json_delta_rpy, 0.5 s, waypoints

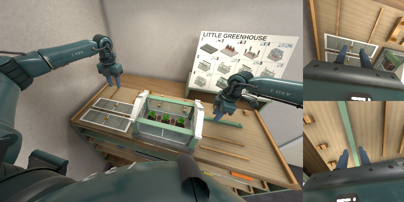R 520 -202 62, 0 0 -100, -100 1 0, 32. L 515 348 146, 0 0 -100, 0 -100 0, 38. Base. Camera 108 22 491, 69 20 -70, 27 -96 0

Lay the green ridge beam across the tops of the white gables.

{"right": {"position": {"x": 0.5, "y": -0.6, "z": -35.5}, "rotation": {"roll": 0.0, "pitch": -0.1, "yaw": -0.1}}, "left": {"position": {"x": 0.1, "y": -0.1, "z": -0.1}}, "base": {"forward": -0.1, "left": 0.1, "turn_left": 0.0}}
